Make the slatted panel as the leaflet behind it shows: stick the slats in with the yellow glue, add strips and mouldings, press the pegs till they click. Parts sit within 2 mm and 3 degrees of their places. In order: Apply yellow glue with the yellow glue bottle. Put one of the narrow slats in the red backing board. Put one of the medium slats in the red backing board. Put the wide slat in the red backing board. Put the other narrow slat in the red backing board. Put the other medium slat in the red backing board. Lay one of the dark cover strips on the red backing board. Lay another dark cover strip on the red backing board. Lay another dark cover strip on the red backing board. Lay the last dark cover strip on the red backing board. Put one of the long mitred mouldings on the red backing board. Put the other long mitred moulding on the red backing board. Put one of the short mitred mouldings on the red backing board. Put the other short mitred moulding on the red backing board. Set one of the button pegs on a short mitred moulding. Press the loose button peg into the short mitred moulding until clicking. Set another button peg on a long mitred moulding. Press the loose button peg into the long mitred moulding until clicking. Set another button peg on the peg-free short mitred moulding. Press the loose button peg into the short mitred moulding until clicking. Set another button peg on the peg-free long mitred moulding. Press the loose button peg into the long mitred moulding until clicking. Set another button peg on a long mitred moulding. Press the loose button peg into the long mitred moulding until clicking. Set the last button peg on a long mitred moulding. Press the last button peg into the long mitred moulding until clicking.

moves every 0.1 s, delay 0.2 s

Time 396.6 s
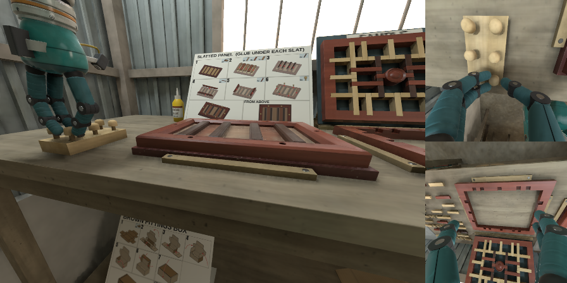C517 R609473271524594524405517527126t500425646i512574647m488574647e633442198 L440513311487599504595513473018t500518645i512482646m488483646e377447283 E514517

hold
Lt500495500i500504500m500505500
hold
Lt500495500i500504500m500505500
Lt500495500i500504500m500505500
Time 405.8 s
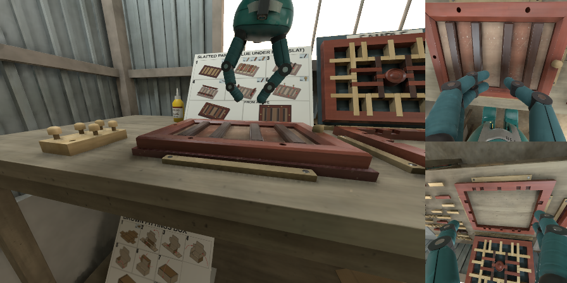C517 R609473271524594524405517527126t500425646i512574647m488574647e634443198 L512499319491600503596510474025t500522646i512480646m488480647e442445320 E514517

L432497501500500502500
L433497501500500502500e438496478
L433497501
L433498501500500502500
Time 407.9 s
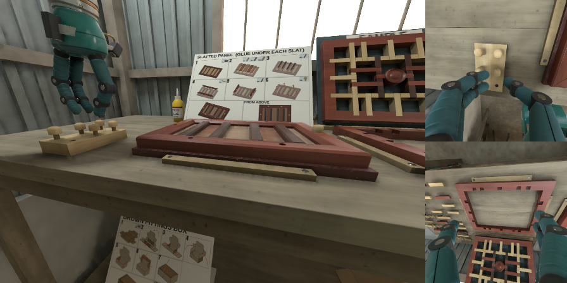C517 R609473271524594524405517527126t500425646i512574647m488574647e634443198 L442507321487599504596514474025t500522646i512480646m488480647e381448289 E514517

L500509500
L500505500
L500503500
hold
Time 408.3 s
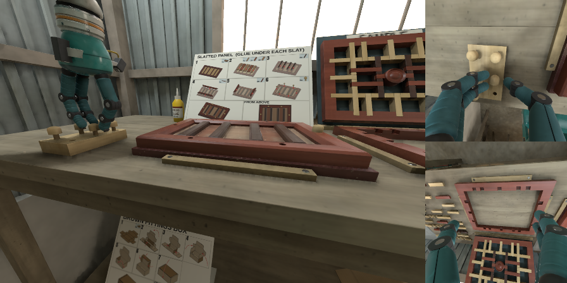C517 R609473271524594524405517527126t500425646i512574647m488574647e634443198 L442513322487599504595514474025t500522646i512480646m488480647e381449290 E514517

hold
hold
Lt500494500i500505500m500505500
hold
Lt500494500m500505500
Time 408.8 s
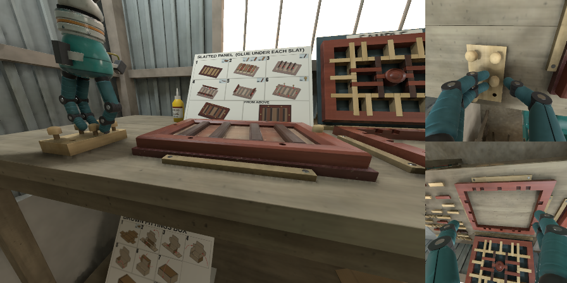C517 R609473271524594524405517527126t500425646i512574647m488574647e634443198 L442514322487599504595514474022t500520646i512481646m488481647e381449290 E514517

Lt500494500i500505500m500505500
Lt500494500i500505500m500505500
Lt500499500i500505500m500503500
Lt500496498i500502499m500503499
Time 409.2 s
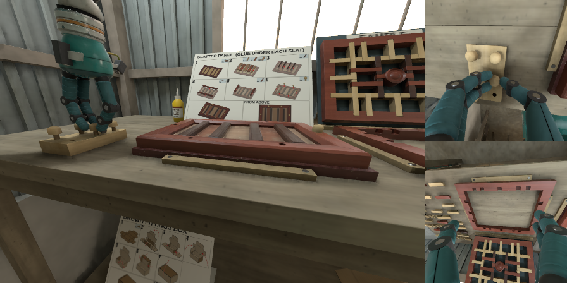C517 R609473271524594524405517527126t500425646i512574647m488574647e634443198 L442514322487599504596514474010t500513646i512487647m488486647e381449290 E514517

L500501500t500490496i500505498m500507497
Lt500484493i500509496m500511495
Lt500484493i500510496m500512495
Li500511496m500513495
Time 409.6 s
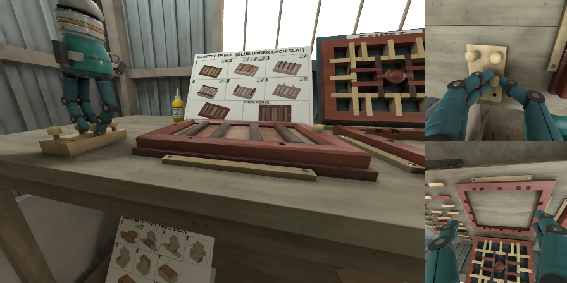C517 R609473271524594524405517527126t500425646i512574647m488574647e634443198 L442514322487599504596514474008t500512646i512488646m488487647e381449290 E514517

Lt500485493
hold
hold
L500487500
L503474500e503492500
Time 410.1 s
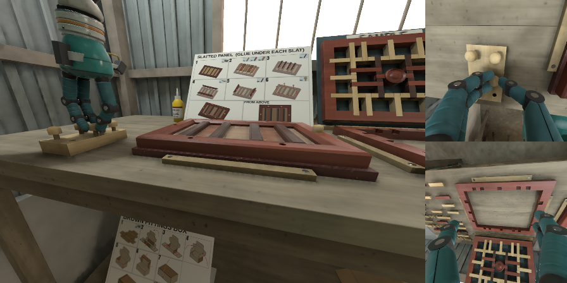C517 R609473271524594524405517527126t500425646i512574647m488574647e634443198 L442514322487599504596514474007t500511645i512488646m488487647e381449290 E514517

L518467504e514492514
L536469509e529494531
L551478514e542497542
L560488516e550499544
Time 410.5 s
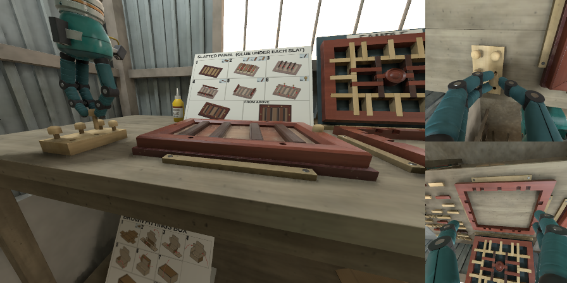C517 R609473271524594524405517527126t500425646i512574647m488574647e634443198 L448503323487599504596514474007t500511645i512488646m488487647e387446296 E514517

L563495516e556501541
L564497517e558501535
L564499517e561502529
L564500516e562503523
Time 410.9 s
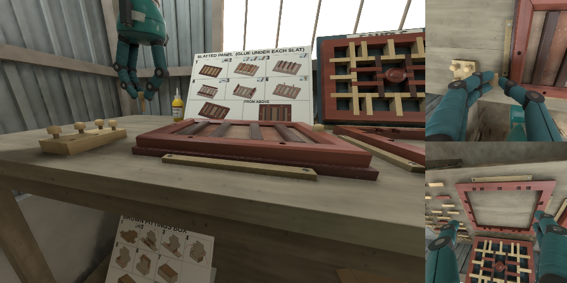C517 R609473271524594524405517527126t500425646i512574647m488574647e634442198 L473498329486599503595514474007t500511645i512489646m488487647e411446313 E514517

L564501516e562501516
L563501517
L563501517
L563502517
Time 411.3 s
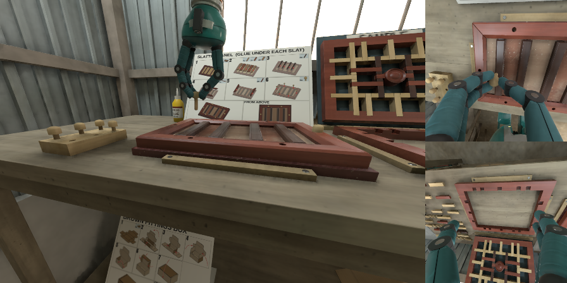C517 R609473271524594524405517527126t500425646i512574647m488574647e634443198 L501498336486599503595515474007t500511645i512489646m488487647e439447320 E514517

L560503516
L556505515
L545506513
L533507509
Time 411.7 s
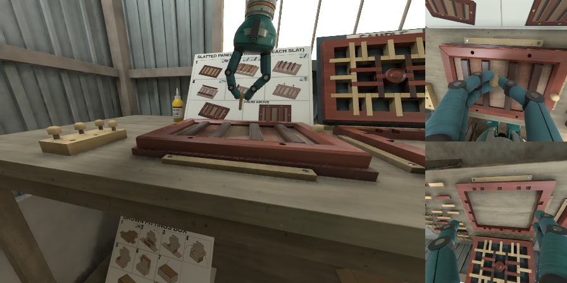C517 R609473271524594524405517527126t500425646i512574647m488574647e634443198 L527499342486599503595515474007t500511645i512489646m488487647e467449318 E514517

L519507507
L510507504
L504506502
L501504501
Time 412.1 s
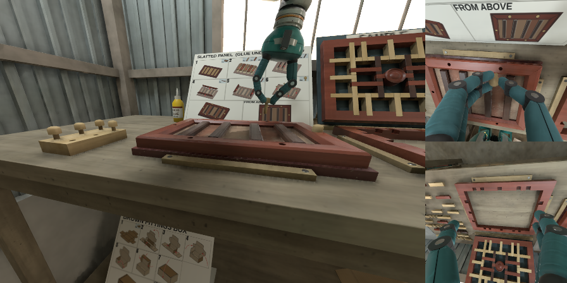C517 R609473271524594524405517527126t500425646i512574647m488574647e634443198 L540502346486599504595515474007t500511645i512489646m488487647e480451313 E514517

hold
hold
hold
L500504501498500500500
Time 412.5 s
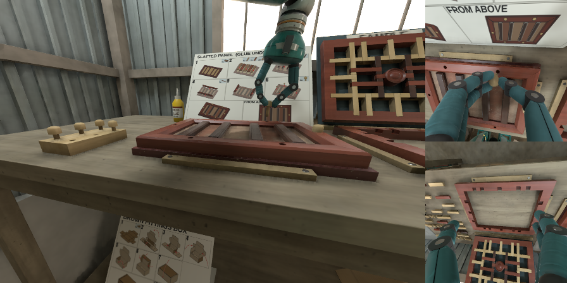C517 R609473271524594524405517527126t500425646i512574647m488574647e634443198 L540503346486599504595514474007t500511645i512489646m488487647e480452313 E514517

L501509502497500499500
L501511501
L500511501499500500500
L500511500
